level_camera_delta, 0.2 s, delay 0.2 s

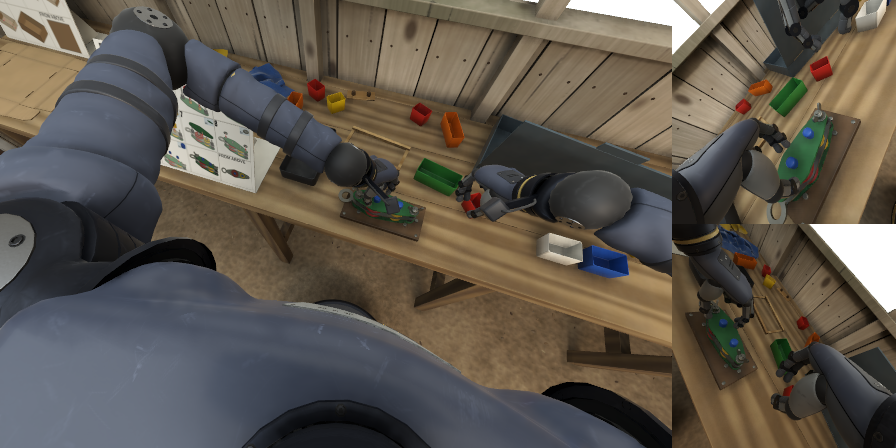R 281 469 255, 0 100 0, -18 0 98, 24, tips 15 28 125, 24 67 126, 7 66 125, -10 40 66, -21 39 60. L 105 543 322, 0 100 0, -76 0 -65, 45, tips 15 -17 124, 24 -77 126, 6 -77 126, -10 -40 66, -22 -40 58. Base. Head 20 66. Camera 1482, 0 91 41, 100 0 0

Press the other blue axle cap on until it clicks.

R500500500t500500500i500501500m500500500r500500499l500501500 L485437487500500500499t500500500i500500500m500500500r500500500l500500500 B500500500
